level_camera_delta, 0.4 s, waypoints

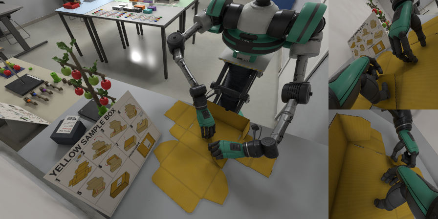R 180 699 457, -1 100 -1, 36 0 -93, 54, tips 15 12 125, 22 81 126, 4 82 126, -12 81 121, -28 83 109. L 193 690 323, -41 91 8, 89 42 -18, 14, tips 17 -27 106, 17 -68 108, 6 -43 74, -10 -40 66, -22 -39 60. Base. Camera 1497, -5 75 66, 100 6 0

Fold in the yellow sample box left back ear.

R501515501501500500482t500515498i500502500m501498500 L514472488497507484501t500501500i499500499m500500500r500500500l500500499 B500500500
